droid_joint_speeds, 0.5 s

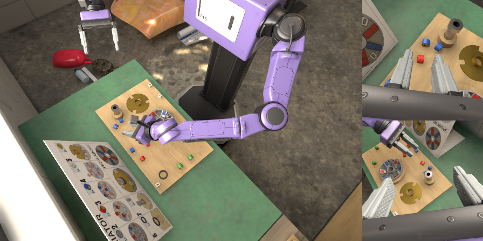R joints 65 82 124 122 92 56 -33, 510 -210 1068, 48 64 -60, 80 -60 0, 94. L joints 62 31 107 79 85 50 -55, 613 3 879, 24 -75 -62, -95 -31 0, 32. Torso joints 734. Base. Camera 791 377 1714, -36 -27 -89, -67 74 5

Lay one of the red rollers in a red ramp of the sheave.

[0.00, 0.00, 0.00, 0.00, 0.00, 0.00, 0.00, 0.00, -0.03, -0.13, -0.01, -0.17, 0.03, -0.02, -0.09, 0.66, 0.000, 0.000, 0.000, 0.000]
